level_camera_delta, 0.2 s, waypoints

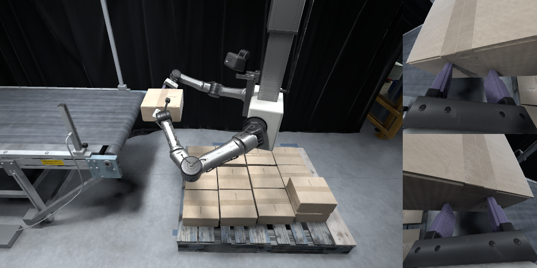R -236 723 1442, -31 43 -85, -82 -57 1, 60. L -239 723 1152, -29 44 85, 82 57 -1, 60. Base. Camera 1621, 1 60 80, 100 -2 0

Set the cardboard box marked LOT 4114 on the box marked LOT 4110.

R498517483499499501499 L501518513501501500499 B500500500
